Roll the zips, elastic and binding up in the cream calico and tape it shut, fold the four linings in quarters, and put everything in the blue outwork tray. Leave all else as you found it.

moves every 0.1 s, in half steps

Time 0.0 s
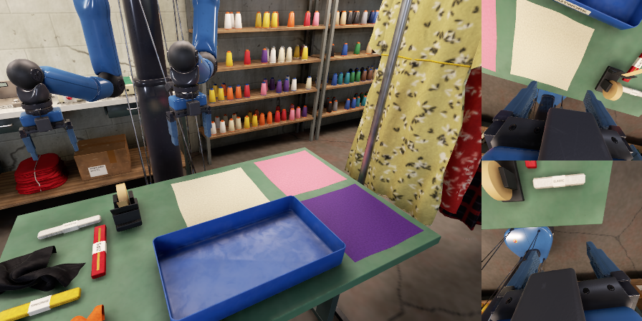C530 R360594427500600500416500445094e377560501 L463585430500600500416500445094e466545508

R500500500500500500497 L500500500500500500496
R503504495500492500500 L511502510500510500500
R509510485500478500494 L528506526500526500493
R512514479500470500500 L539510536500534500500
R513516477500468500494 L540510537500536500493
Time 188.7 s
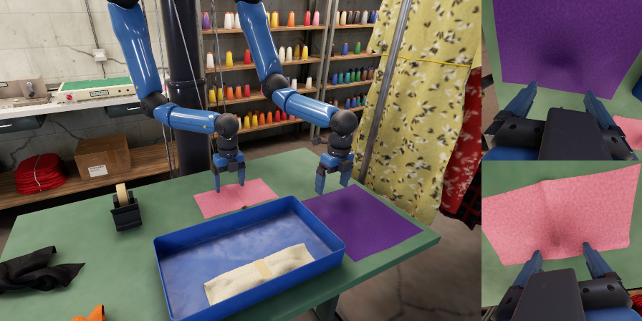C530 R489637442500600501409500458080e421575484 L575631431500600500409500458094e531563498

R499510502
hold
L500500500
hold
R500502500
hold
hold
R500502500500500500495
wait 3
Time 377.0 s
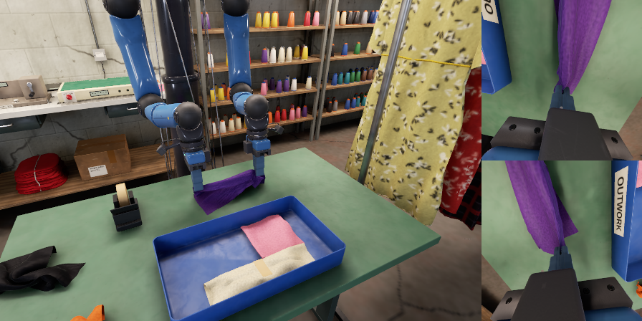C530 R466622419505599488536487407002e416578490 L515623443506599488465513593003e500578528

R502492499499500498500 L500494500
L500500500500500500500
R498500499500500500500
hold
hold
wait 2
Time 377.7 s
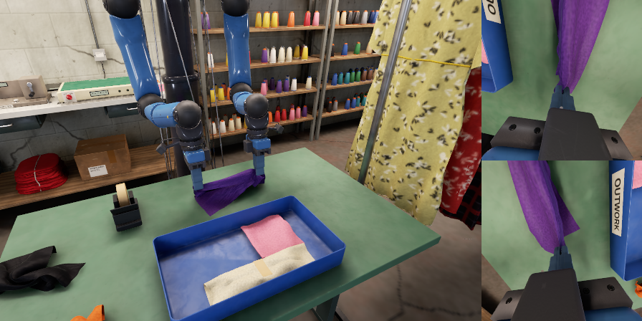C530 R466621419506599488535487407002e416578490 L515623443506599488465513593003e500578528

R505476497495500496500 L504486495496498507500
R511452493490498493500 L508474488491496516500
R513444491490498491500 L508472486490494520500
R513444491490498491500 L506474487490494520500
R514442489488498490500 L505474485490494520500
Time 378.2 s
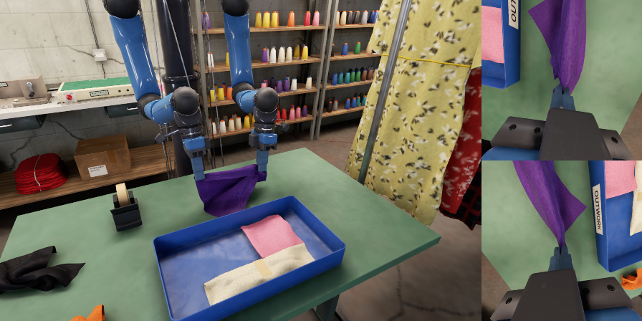C530 R469610418512597481535478409002e416578490 L517618440493598481459515590003e503577527

R513444491488498490500 L503476484490494520500
R511444491490498491500 L503478484490494518500
R511442491490498491500 L503482484490494518500
R514440489488500490500 L499484483489492522500
R516440490489500488500 L494486484489492524500
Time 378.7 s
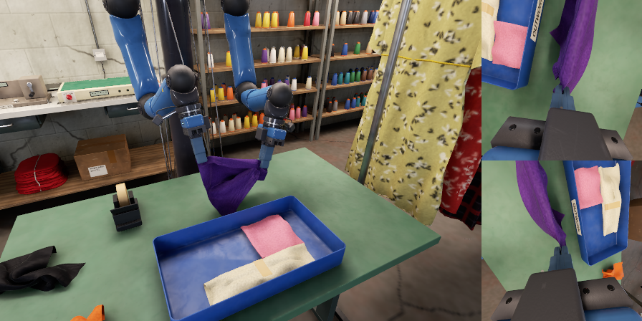C530 R472594415521593471534465413002e418578488 L517612435476593471451514586003e506577526

R514440489489500488500 L491486481488492526500
R514438489489500488500 L488488478488492526500
R514438489489500488500 L484488476489494524500
R511440491489500488500 L482488476487492523500
R511442491489500488500 L480488477487492523500
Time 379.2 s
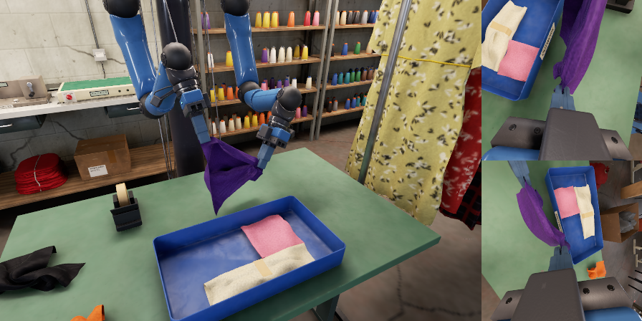C530 R476577412532587461529452417002e420576485 L513609429458581459442511581003e509576526

R511446491489500488500 L479488479489492524500
R509450492491500489500 L479488479489492524500
R509452492493502489500 L479488479489494522500
R509454492492502491500 L477488479490494520500
R506456493492502491500 L473490477490494520500
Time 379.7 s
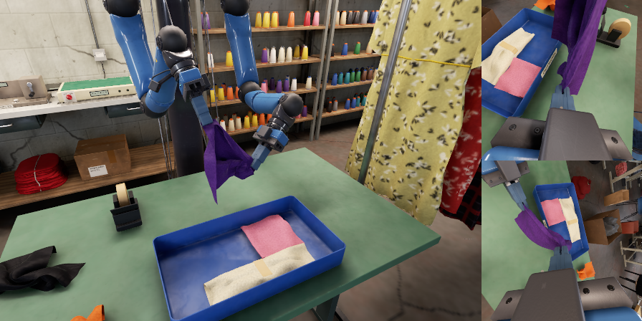C530 R479564410539580454524443421002e422574482 L507605423445565448435506576003e509576527

R506458493493502489500 L471490479490494520500
R506460493493502489500 L468490480490492520500
R506462495493502489500 L465492479490492520500
R503464497495502490500 L466494479492494519510
R501474498495502494500 L480498490497498511508
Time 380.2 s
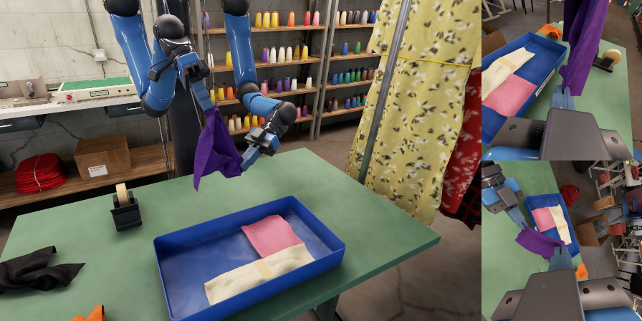C530 R481554408545573449517437424002e424572480 L499602416438548438430500571003e507577527

L494502498
L499506502
hold
R499500502
L499500502501500498511
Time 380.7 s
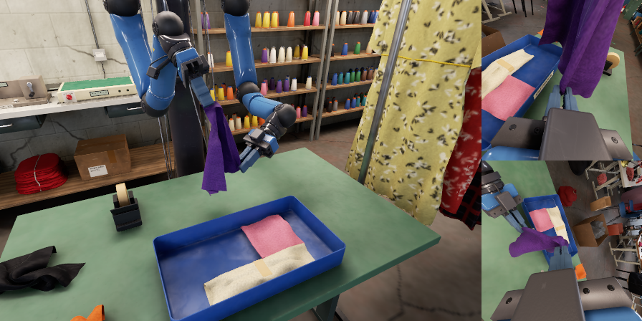C530 R481552408545572448516435425002e424572479 L498602416437547438430499571011e507577527

hold
hold
hold
hold
hold
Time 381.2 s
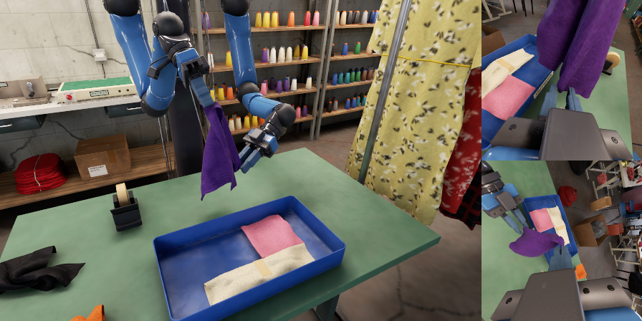C530 R481552408545572448516436425002e424572479 L498602416437548438430499571022e507577528

L498498499500500500511
hold
L500498500
L505496506
L510492509
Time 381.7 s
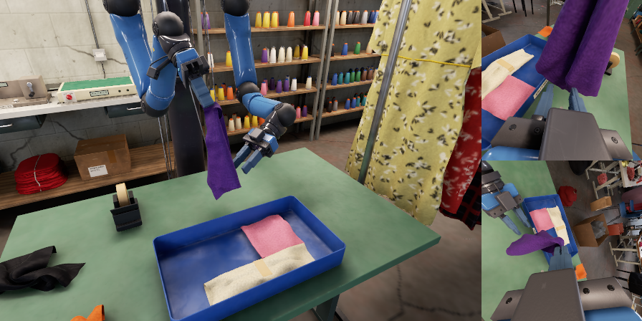C530 R481552408545572448516436425002e424572479 L498602417437548438430499571033e507577528

L518488518
L524482524
L529478530
L531476530
L519484520
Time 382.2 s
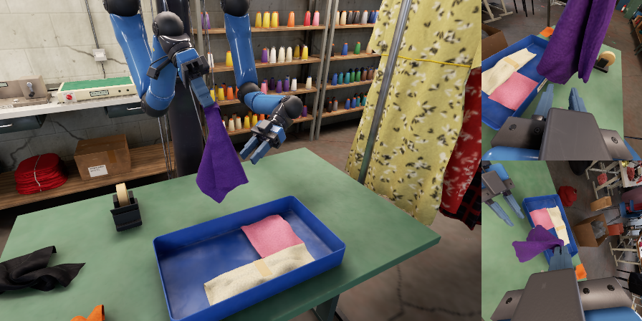C530 R481552408545572448516436425002e424572479 L505597423437548438430499571033e508578532

hold
hold
hold
hold
hold
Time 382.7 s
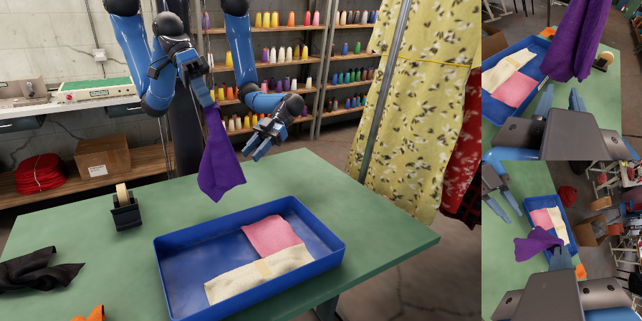C530 R481553408545572448516436425002e424572479 L505596424437548438430499571033e508578532

hold
hold
hold
hold
hold
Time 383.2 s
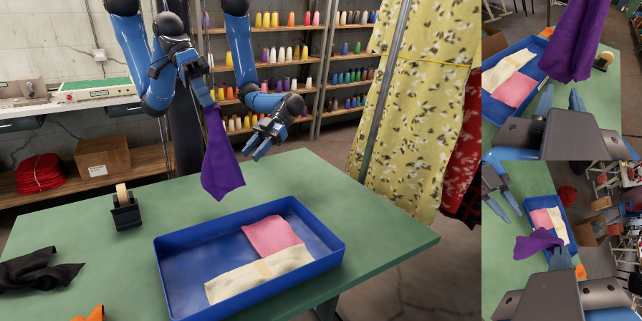C530 R481552408545572448516436425002e424572479 L505596424437548438430499571033e508578532

hold
hold
hold
hold
hold
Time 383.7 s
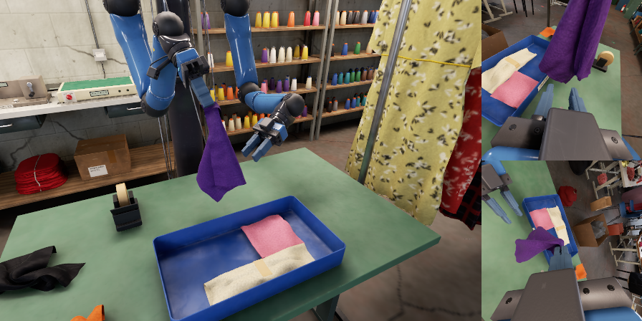C530 R481552408545572448516436425002e424572479 L505596424437548438430499571033e508578532

hold
hold
hold
hold
hold
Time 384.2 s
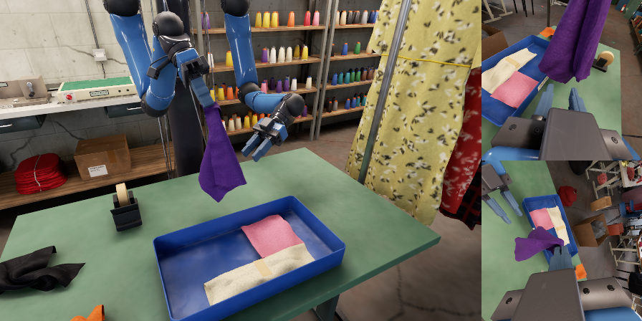C530 R481552408545572448516436425002e424572479 L505596424437548438430499571033e508578532

hold
hold
hold
hold
hold
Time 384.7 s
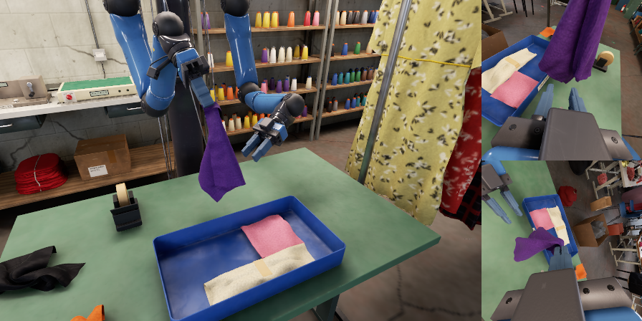C530 R481552408545572448516436425002e424572479 L505596424437548438430499571033e508578532

hold
hold
hold
hold
hold
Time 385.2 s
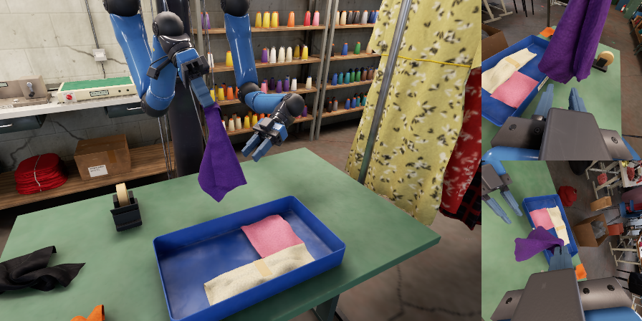C530 R481552408545572448516436425002e424572479 L505596424437548438430499571033e508578532

hold
hold
hold
R497500497499490498500 L499500502498500501500
R493500494497478495500 L499502504
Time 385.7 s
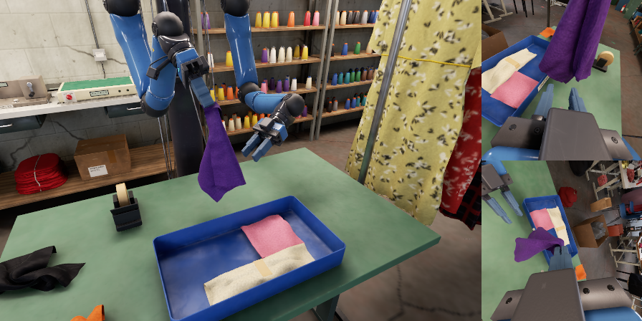C530 R481553408547572449518435426002e423572479 L505596424437547438430500571033e508579532

R492498491495474494500 L498502506
R492498491495474496500 L498502506499500502500
R492502493495474496500 L498502506
R493502494495474494500 L498502506498500501500
R493500494495474494500 L498502506
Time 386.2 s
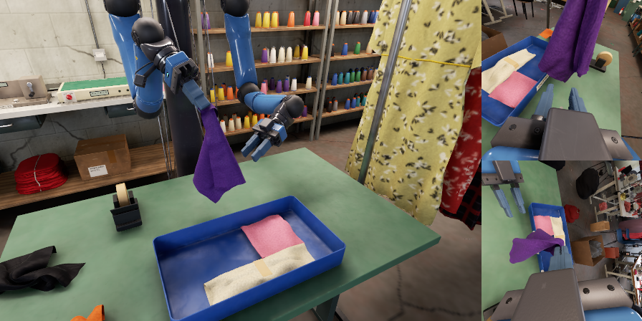C530 R478553406562567460532431435002e417573477 L505597425436545437430500571033e508579534

R493498494495474496500 L499502504
R492498493495474496500 L499502504499500502500
R492500493495474494500 L498502506499500502503
R492500493495476494500 L498502506498500501500
R491498495495476496500 L499502504
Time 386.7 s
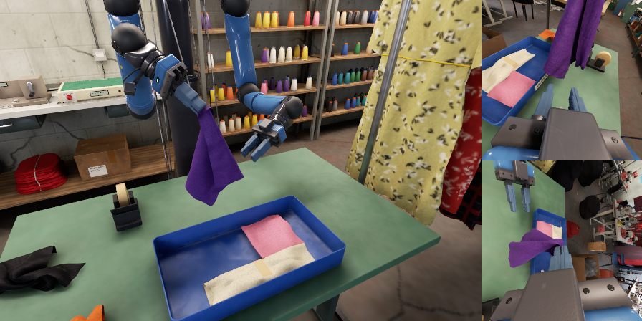C530 R476553404573563473544427448002e413572473 L505598427436544437430500571033e507580535

R491498495495474496500 L500502506499500502500
R491500495497474497500 L500502506
R491500495497474497500 L499502504499500502500
R491500495495474494500 L499502504498500501500
R491500495495474494500 L498502506
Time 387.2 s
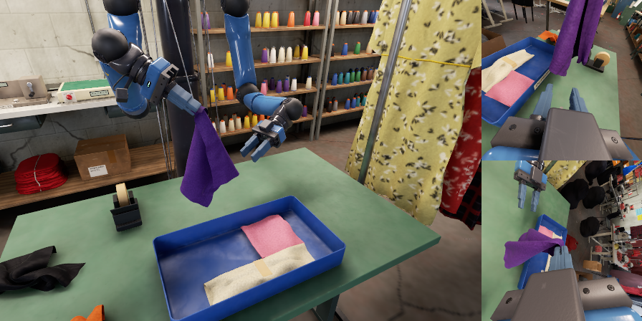C530 R474553402580559490552423463002e410569468 L505599428435542436430500571036e507580537

R489498495495476496500 L498502506
R489500495495476496500 L498502506499500502500
R491500495495476496500 L498502506
R494500498497484497500
hold
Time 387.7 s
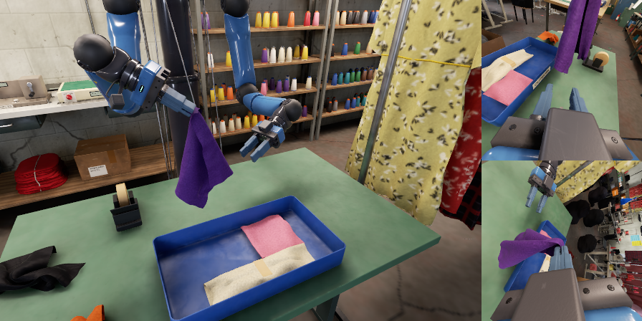C530 R472553401583556505555420478002e409566462 L504599429435541436430499571036e506581538

hold
hold
hold
hold
hold
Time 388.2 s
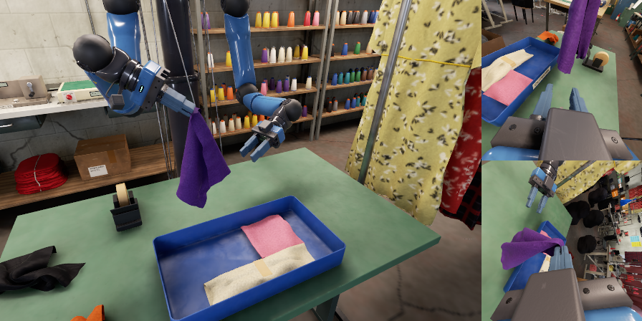C530 R472553401583556505555420478002e409566462 L504599429435541436430499571036e506581538

hold
R500498500
hold
hold
hold
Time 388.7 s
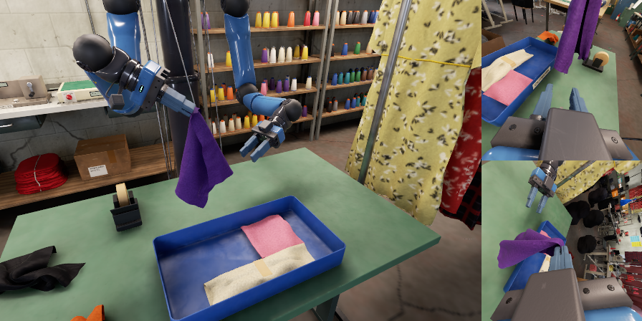C530 R472553401583556505555420478002e409566462 L504599429435541436430499571036e506581538

hold
hold
hold
hold
hold
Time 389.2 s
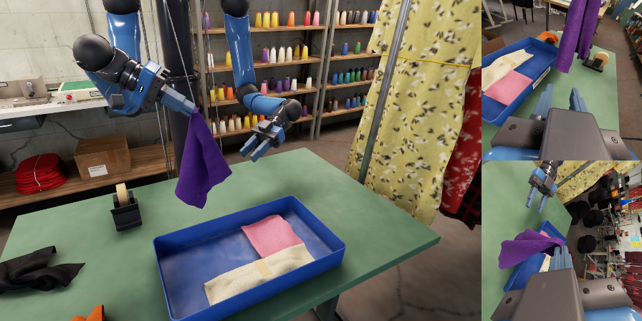C530 R472553401583556505555420478002e409566462 L504599429435541436430499571036e506581538

hold
hold
hold
hold
hold
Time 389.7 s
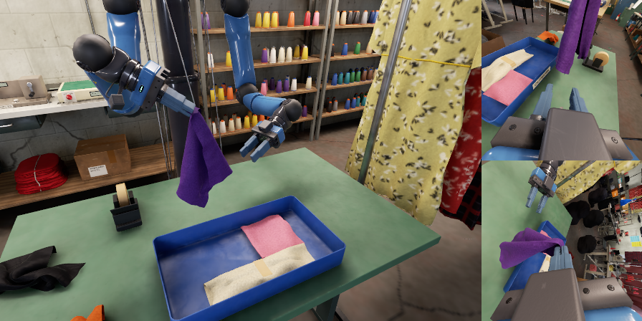C530 R472553401583556505555420478002e409566462 L504599429435541436430499571036e506581538

L499492483498508501503
L496486463498518501505
L496484457500524500500
L495488461500524500503
L491490466499522502500
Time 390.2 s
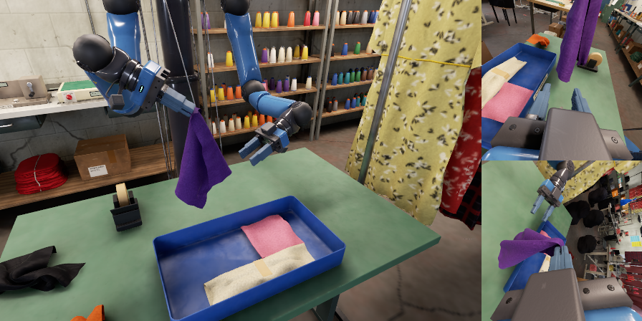C530 R472553401583556505556420478002e409566462 L503596420424540448444500583044e512575524

L488492471499522502500
L485494479500522500500
L481496486500520500500
L478498489500512500500
L476502489498504499503
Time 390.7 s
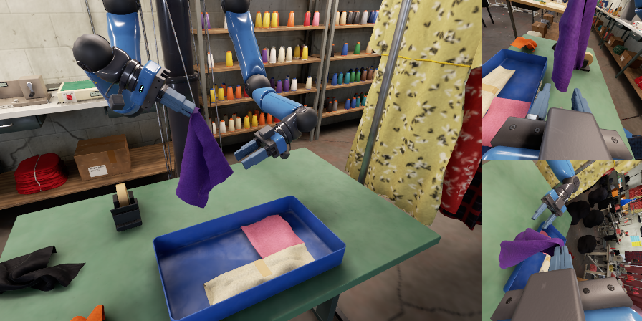C530 R472553401583556505555420478002e409566462 L498595415416539461458499591044e516566511

L476506489
L476508489500500500500
L474510488
L472514489
L474516488
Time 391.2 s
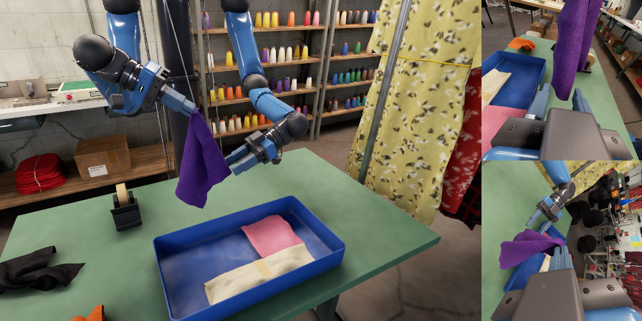C530 R472553401583556505555420478002e409566462 L491599411416539461458500591047e514565509

L474516488
L483510493
hold
hold
hold
hold
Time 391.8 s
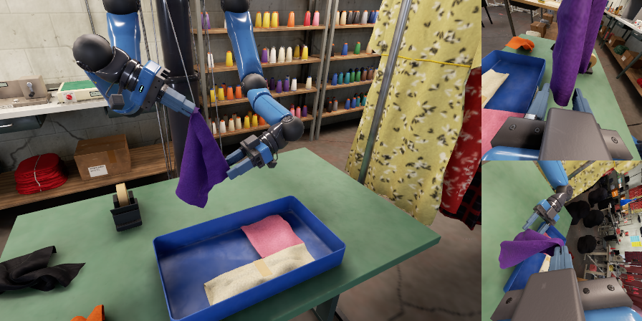C530 R472553401583556505555420478002e409566462 L488600410416539461458500591047e512565508

L500500500500500500495
hold
hold
hold
L499500502500500500495
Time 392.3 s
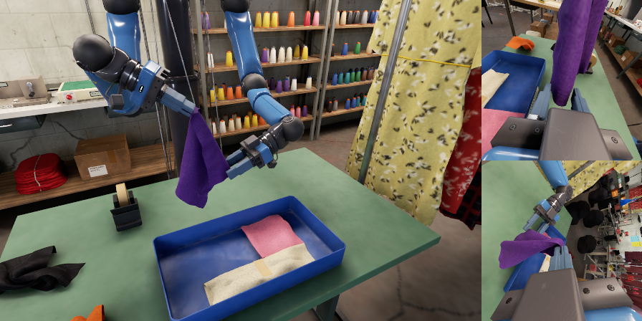C530 R472553401583556505555420478002e409566462 L488601410416539461458500591042e512565508

hold
L500498500500500500495
L500498500
L500500500500500500496
hold
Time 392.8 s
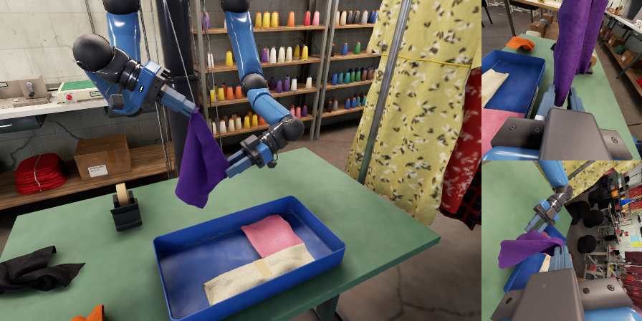C530 R472553401583556505555420478002e409566462 L488601410416539461458500591028e512565508

hold
hold
L500498500500500500495
hold
L499500502500500500496
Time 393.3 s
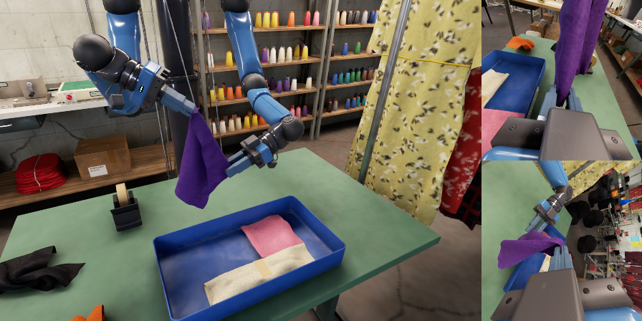C530 R472553401583556505555420478002e409566462 L488601410416539461458499591023e512565508

L499500502
hold
hold
L500498500500500500495
hold
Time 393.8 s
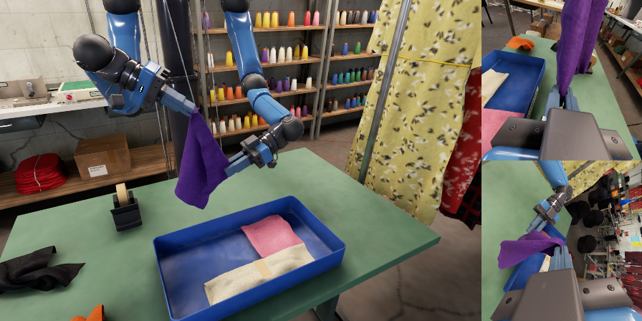C530 R472553401583556505555420478002e409566462 L488601410416539461458499591014e512565508

L500500500500500500496
hold
hold
hold
L500498500500500500497
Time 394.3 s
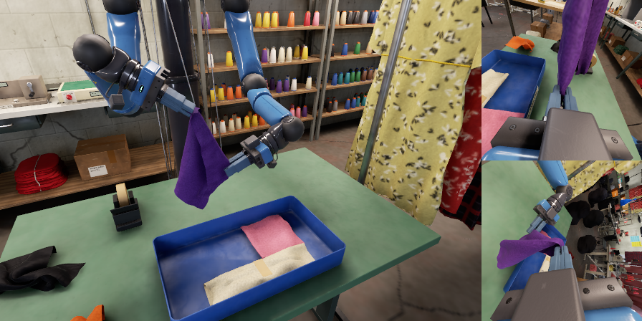C530 R472553401583556505555420478002e409566462 L488601410416539461458499591010e512565508

hold
L499500502500500500497
L499500502
hold
hold
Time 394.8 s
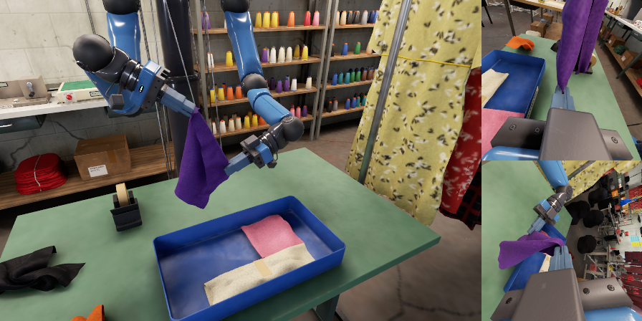C530 R472553401583556505555420478002e409566462 L488601410416539461458499591002e512565508

hold
L500498500500500500504
hold
hold
hold
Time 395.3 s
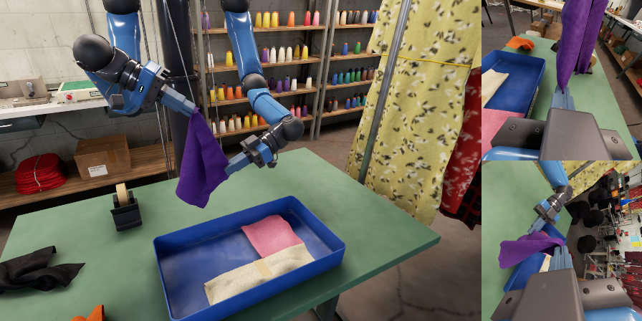C530 R472553401583556505555420478002e409566462 L488600410416539461458499591002e512565508

hold
hold
hold
R500502500501506504500 L508498502500498494500
R501504498502510507500 L517498505502498486500
R502504499502512507500 L523496507503496484500
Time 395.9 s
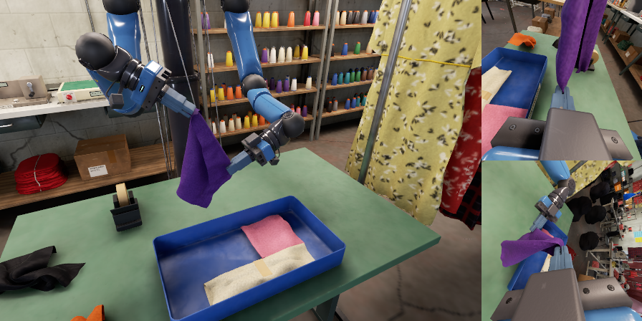C530 R472553401581559501557422474002e409566463 L491600411420545461457501590002e512566509

R503506497502516509500 L527494508501496482500
R503508497501518511500 L529494509502496478500
R503510497503518511500 L531492509503496478500
R501512496503518511500 L533490510503496476500
R501514496502520513500 L537488509504494474500
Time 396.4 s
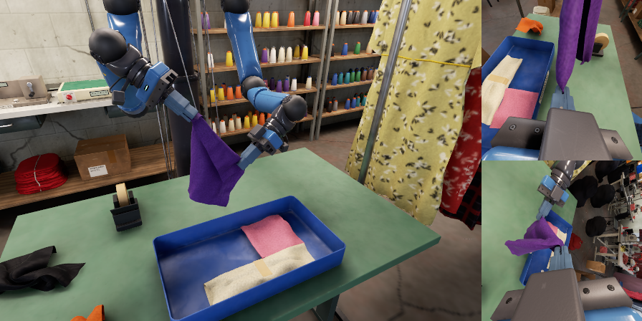C530 R472556399574567489559429463002e411567465 L499598413433562459454509588002e512568512

R502516494502522513500 L537486509502494473500
R502516494504522514500 L536484511502494471500
R504518495504524514500 L538482512505494470500
R504522495502524513500 L539480510505494470500
R505524497502524513500 L539480510502494471500
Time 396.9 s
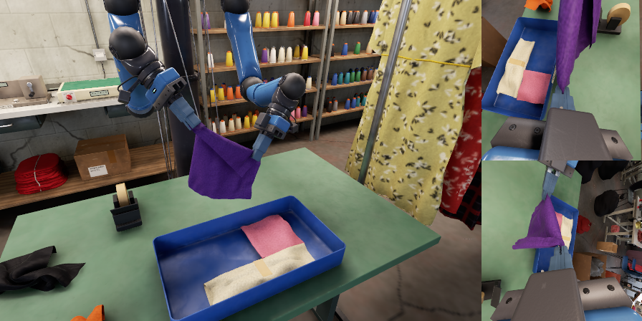C530 R473562398561576477558438447002e415569468 L510593416455579458453519586002e511569513

R505524497504524516500 L537478509503494470500
R507526498504524516500 L535476508503494470500
R509526498502522513500 L536474507503494470500
R511526499502522513500 L531476507504494472500
R511526499504524514500 L529478507504494472500
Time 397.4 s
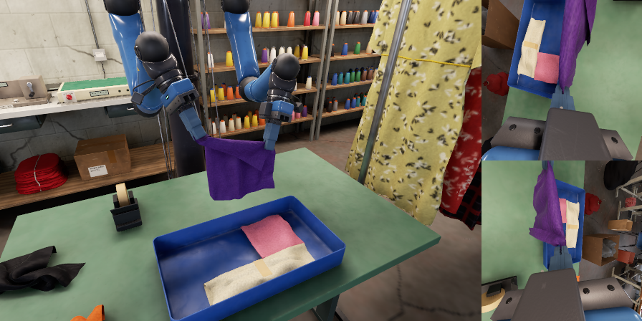C530 R476569397544584468552447433002e420569472 L519587418481589458454530584002e510568512

R511524499504522514500 L528480504504494472500
R513522500502520513500 L526478504504496474500
R514522502502520513500 L522480504501496475500
R514520502503520511500 L520482504501494475500
R512518502501518511500 L518484503503494478500
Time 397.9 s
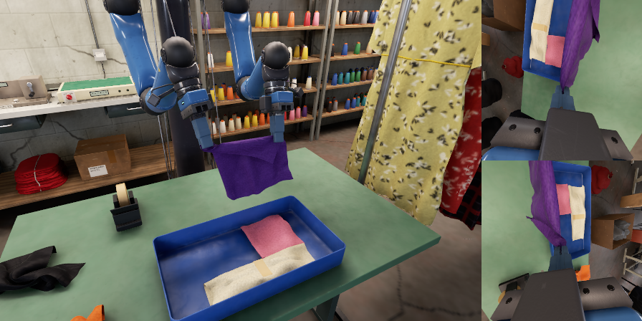C530 R480576397527589463544455422002e426568473 L526582419505592460459538583002e507568510

R512514502502516509500 L516484501502496480500
R510512501502514507500 L514488502503498482500
R510510503502510507500 L510490501503498484500
R506506502501506504500 L506494502
hold
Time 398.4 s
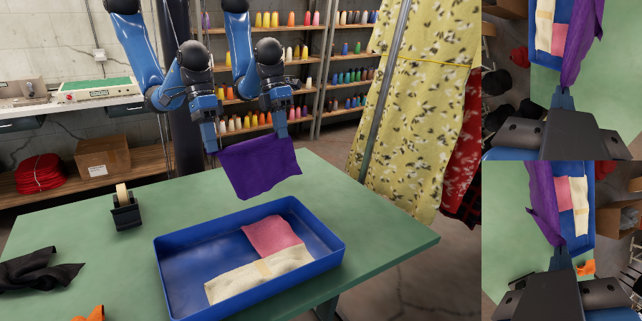C530 R482578398518591462539458418002e430567474 L529579419517591462462542583002e505567509

hold
hold
hold
hold
hold
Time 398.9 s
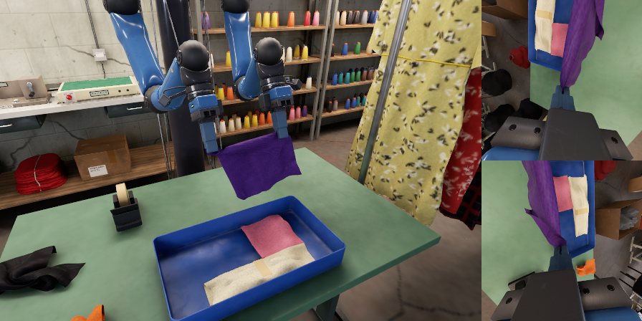C530 R482578398518591462539458418002e430567474 L529579419517591462462542583002e505567509

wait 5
R494500498501498502500 L494504498
R489502497500498506500 L489510497502498501500
R485502495500496508500 L485514495
R481502494500494508500 L483516495502500501500
R479502494500494508500 L481518494504500501500
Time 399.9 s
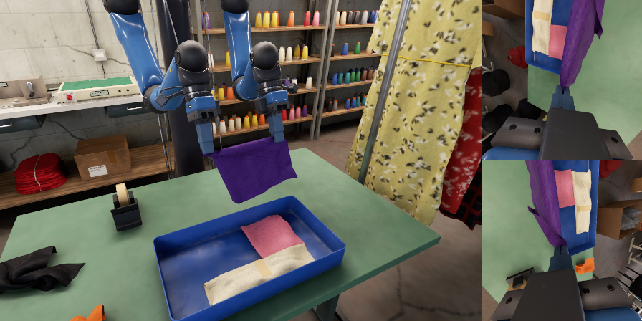C530 R479579397514592463543460419002e429567473 L526582418517592464461540583002e504567509

R479502494501494511500 L479520494504500501500
R477502493501494511500 L477520493
R477502493499492510500 L475520493504500501500
R477504493499492510500 L477520493503500503500
R479502494501494511500 L477518493503502503500
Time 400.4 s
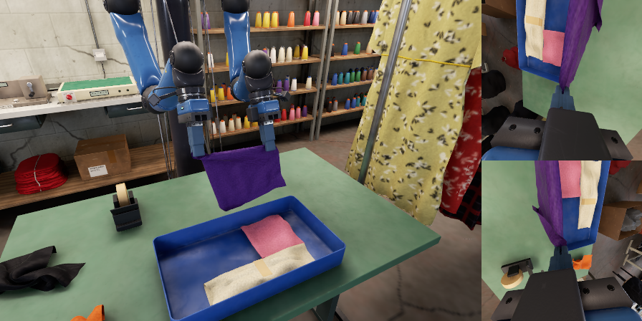C530 R473580395508593463552465422002e428567472 L520588416516593467461537584002e501567508

R481502494501494511500 L479518494
R483502495500494508500 L481516494502500501500
R485502495500496508500 L483516495504498501500
R487500496500496506500 L487512496
R492500498 L492504498
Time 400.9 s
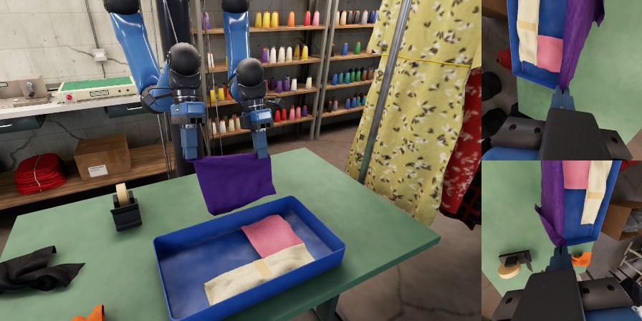C530 R468581393503593464559470425002e428566471 L514593415514594469460534585002e499566507

hold
hold
hold
L500500500
hold
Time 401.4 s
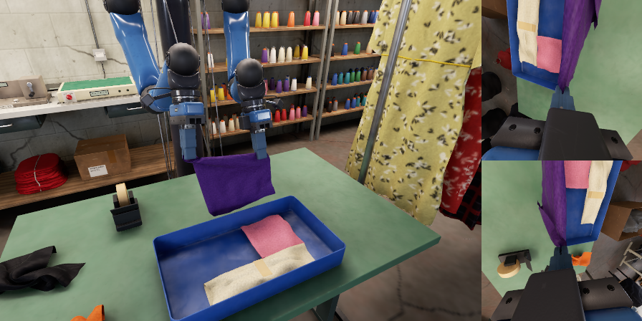C530 R468581393503593464559470425002e427566471 L514593414514594469460534585002e499566507

hold
hold
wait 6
R496498534493502494500 L498498535495500496500
R492496569488504484500 L494498569489500495500
R488496582485504481500 L490498583487500494500
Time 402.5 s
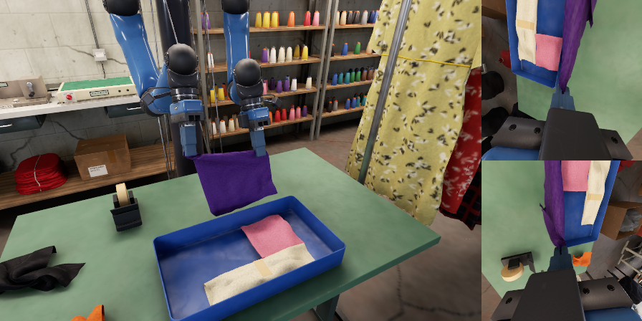C530 R467581400508591460556463426002e424571478 L514593421516592465461538584002e498571515

R488494582485502481500 L490496583489500495500
R488498576487504481500 L490498576489500495500
R490500568487504481500 L490500568489500495500
R491502564487504481500 L491500564490500493500
R489500564489504482500 L489500564490500493500
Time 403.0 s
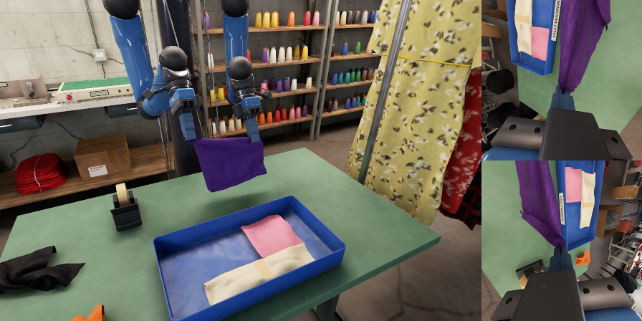C530 R464580420522582447545443431002e411582499 L511592442521587455463550579002e495581537

R487500563489504486500 L487500563491500495500
R485500562492502491500 L487500563492500498500
R486502561495502494500 L488502559494500498500
R487502557495504494500 L487502557497500497500
R488504555495504494500 L488504555497500497500
